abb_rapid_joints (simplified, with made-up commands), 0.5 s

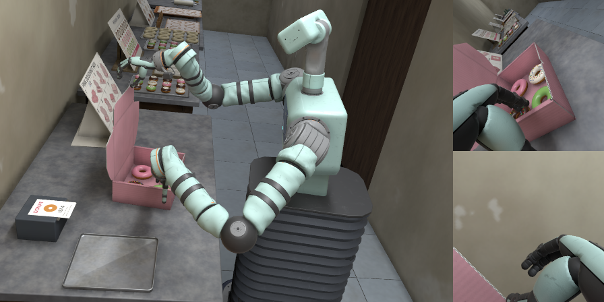R joints 76 15 -25 93 40 -113 78, 630 -27 1173, 50 0 -86, 86 0 50, 35, tips 13 16 104, 18 63 105, 4 63 105. L joints 34 50 -21 110 105 -87 -4, 454 176 909, 2 -7 -100, -32 95 -7, 81, tips 13 12 103, 18 -88 105, 3 -91 104. Torso joints 248. Base. Camera 255 1302 1676, 1 -88 -47, -99 -8 13
T_ROB_R: MoveAbsJ [75.6,15.5,-24.7,93.1,39.9,-112.9,78.4], v10, fine, tool0;
T_ROB_R: g_MoveTo 34.6;
T_ROB_R: Set_thumb [12.7,15.7,104.4];
T_ROB_R: Set_index [17.8,63.0,105.1];
T_ROB_R: Set_middle [3.6,62.8,104.9];
T_ROB_L: MoveAbsJ [33.9,49.9,-21.4,110.5,105.1,-86.9,-4.2], v10, fine, tool0;
T_ROB_L: g_MoveTo 80.6;
T_ROB_L: Set_thumb [13.0,12.4,102.6];
T_ROB_L: Set_index [18.1,-87.7,104.7];
T_ROB_L: Set_middle [3.1,-91.3,104.4];
Set_torso [247.5];
Set_base [0.0,0.0,0.0];

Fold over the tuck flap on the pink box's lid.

T_ROB_R: MoveAbsJ [72.2,15.6,-26.4,93.4,37.8,-110.0,78.3], v50, fine, tool0;
T_ROB_R: g_MoveTo 25.8;
T_ROB_R: Set_thumb [12.7,20.7,104.4];
T_ROB_R: Set_index [17.8,59.0,105.1];
T_ROB_R: Set_middle [3.6,58.8,104.9];
T_ROB_L: MoveAbsJ [32.8,48.9,-21.7,109.3,103.8,-86.0,-6.2], v20, fine, tool0;
T_ROB_L: Set_thumb [12.6,12.1,102.7];
T_ROB_L: Set_index [18.2,-91.1,102.9];
T_ROB_L: Set_middle [3.1,-90.8,104.8];
